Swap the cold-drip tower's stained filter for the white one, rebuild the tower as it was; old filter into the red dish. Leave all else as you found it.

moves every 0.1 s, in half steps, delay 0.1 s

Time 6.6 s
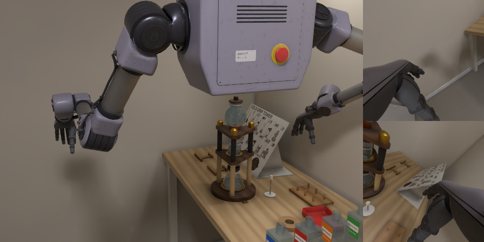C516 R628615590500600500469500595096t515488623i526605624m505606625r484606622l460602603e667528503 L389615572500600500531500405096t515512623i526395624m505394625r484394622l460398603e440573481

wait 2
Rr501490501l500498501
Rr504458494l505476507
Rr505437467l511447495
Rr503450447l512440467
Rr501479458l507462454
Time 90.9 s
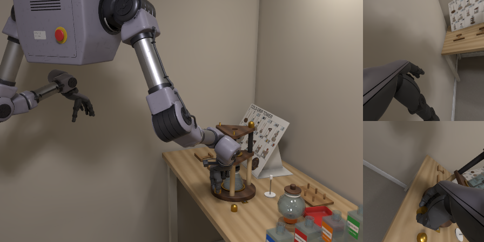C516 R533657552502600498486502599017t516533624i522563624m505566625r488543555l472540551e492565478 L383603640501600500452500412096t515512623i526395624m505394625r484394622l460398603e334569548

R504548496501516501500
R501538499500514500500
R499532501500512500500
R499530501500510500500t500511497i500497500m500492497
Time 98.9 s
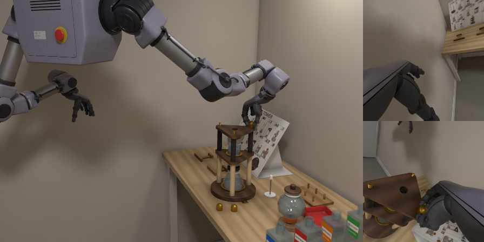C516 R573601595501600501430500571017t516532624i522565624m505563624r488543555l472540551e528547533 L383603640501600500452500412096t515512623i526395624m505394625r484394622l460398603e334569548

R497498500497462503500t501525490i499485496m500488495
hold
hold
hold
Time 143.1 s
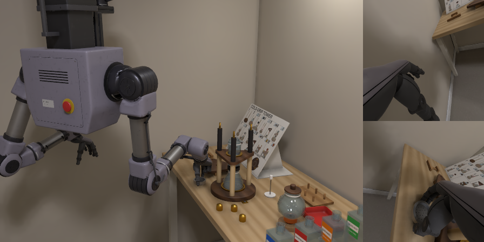C516 R519671609500600500521500598054t514511624i524580625m505581625r488543555l472540551e466629522 L383656640501600500452500412096t515512623i526395624m505394625r484394622l460398603e334621548

Rr500499505l500499504
Rt501497500r500499505l500499505
R500494500r500499505l500499505
R500478500500494500500r500499505l500499504
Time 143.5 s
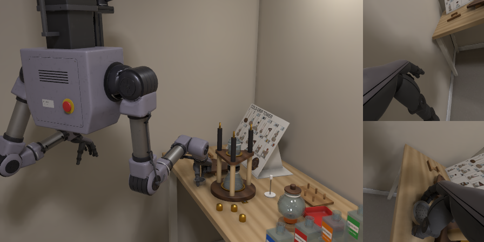C516 R519671609500600500521500598066t514506624i524587625m505587625r488542560l473539554e467629522 L383656640501600500452500412096t515512623i526395624m505394625r484394622l460398603e334621548

R500456500500486500500t500502500i500497500m500498500r500498505l500499504
R500428500501480499500t500506500i499494500m500494500l500499502
R497406500503474500500t500509500i499491500m500491500
R494392497504468501500t500511500i499495500m500490500
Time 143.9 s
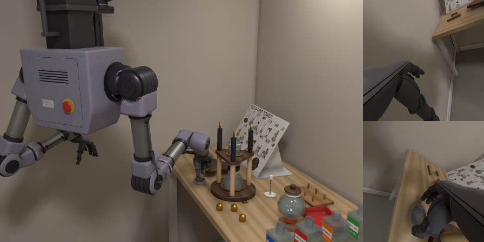C516 R519663609500600500513500599061t515508624i524584625m505585625r489540566l473538559e469629523 L383656640501600500452500412096t515512623i526395624m505394625r484394622l460398603e334621548

R496386496504464501500t500504500i500495500m500495500
R501380493504464501500t500503500i500495500m500496500
R507382493506466503500t500499500i500499500m500499500
R514384491506468503500t500505499i500499500m500497499r500500499l500500499
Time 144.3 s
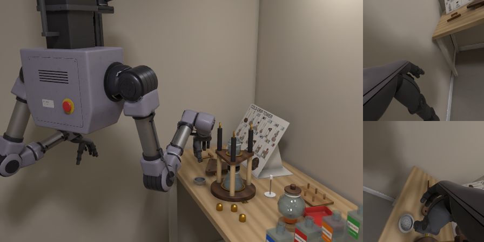C516 R518640609500600504489496599045t515516625i523577625m505576625r489540566l473538559e481628525 L383656640501600500452500412096t515512623i526395624m505394625r484394622l460398603e334621548

R525384488504468504500t500501500i500499500m500499500r500500499l500500501
R538388486504470504500t500501500i500499500r500501500l500500501
R552398483504472507500t500505500i500497500m500497500r500500499l500500499
R563404477504474507500t500501500i500499500m500501500r500500501l500500499
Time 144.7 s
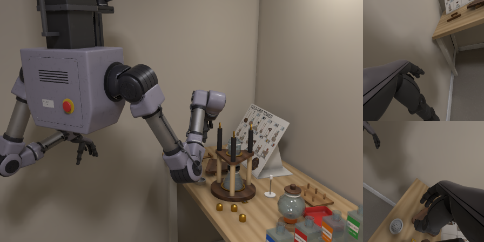C516 R522617607498600507468492594041t515518624i523575625m505574625r489540565l473538560e506619523 L383656640501600500452501412096t515512623i526395624m505394625r484394622l460398603e333621548

R577414471504476507500m500501500
R585432462506478506500l500500501
R593450451509478505500
R595480438509482505500
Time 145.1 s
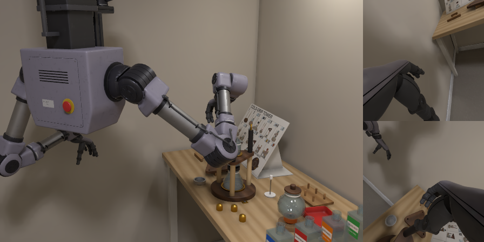C516 R537599601493599510451488587040t515520624i523574625m505574625r489540566l473538559e533597511 L383656640501600500452501412096t515512623i526395624m505394625r484394622l460398603e333621548

R589508433510486507500
R566540442509494505500
R547560453509502503500
R522562474504508501500
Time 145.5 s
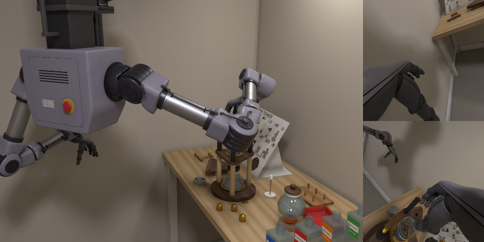C516 R554600588488598515444481580040t515519624i523574625m505575625r489540566l473538560e542577493 L383656640501600500452500412096t515512623i526395624m505394625r484394622l460398603e333621548

R510550490500510500500
R500528500
hold
hold
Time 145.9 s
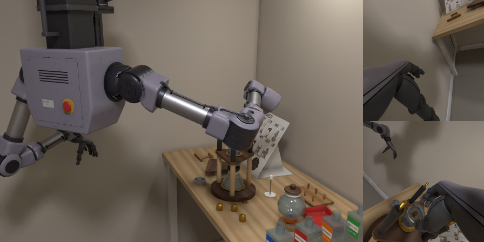C516 R557610585489598517448479583040t515519624i523574625m505575625r489540566l473538560e541575486 L383656640501600500452500412096t515512623i526395624m505394625r484394622l460398603e334621548

R500502500
R500520500
R500536500t500501500i500499500m500499500
R499542501t500505500i500498500m500498500r500500499l500500499
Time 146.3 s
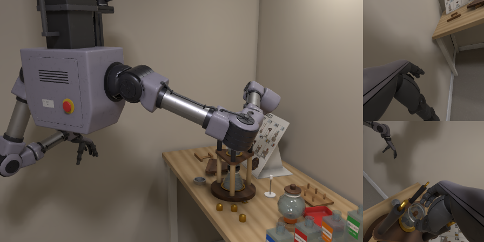C516 R557611585489598517448479583040t515519624i523574625m505575625r489540566l473538560e541576486 L383656640501600500452500412096t515512623i526395624m505394625r484394622l460398603e334621548

R500536500t500501500i500499500m500499500r500500499l500500499
R501528499t500501500r500499500l501500500
R503522494t500504500i500498500m500497500r500500499l500500499
R503520494t500501500i500499500m500499500r500500501l500500501
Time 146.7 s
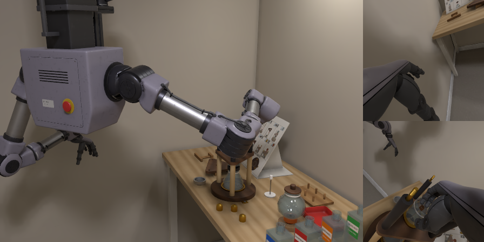C516 R557619585489598517448479583036t515521624i523573625m505573625r489540566l473538559e539581487 L383656640501600500452500412096t515512623i526395624m505394625r484394622l460398603e334621548

R503522494t500504500i500496500m500497500
R503516494496500496500t500504500i500496500m500495500r500500501l500500501
R503512494488502492500i500496500
R504506496483502489500t500501500i500499500m500500501
